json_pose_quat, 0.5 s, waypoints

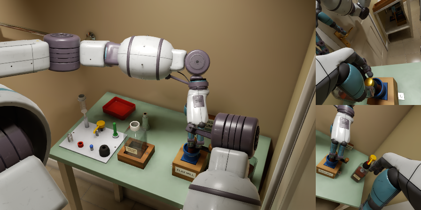R 484 -480 254, 0 0 -100, 100 0 0, 119, tips 21 -14 152, 30 130 154, 6 130 155. L 603 -295 165, 0 -1 -100, 77 64 -1, 24, tips 21 -35 153, 34 -80 154, 9 -79 154. Camera -101 -635 918, 65 44 -62, 57 -82 0
{"right": {"position": [0.484, -0.480, 0.254], "rotation": [0.000, -0.707, -0.707, 0.000], "gripper": 0.119, "thumb": [0.021, -0.014, 0.152], "index": [0.030, 0.130, 0.154], "middle": [0.006, 0.130, 0.155]}, "left": {"position": [0.603, -0.295, 0.165], "rotation": [0.000, -0.423, -0.906, 0.004], "gripper": 0.024, "thumb": [0.021, -0.035, 0.153], "index": [0.034, -0.080, 0.154], "middle": [0.009, -0.079, 0.154]}}

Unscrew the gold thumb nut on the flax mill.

{"right": {"position": [0.484, -0.479, 0.255]}, "left": {"position": [0.602, -0.294, 0.166], "rotation": [0.002, -0.179, -0.984, 0.000], "gripper": 0.004, "thumb": [0.023, -0.051, 0.149], "index": [0.033, -0.073, 0.152], "middle": [0.008, -0.070, 0.151]}}
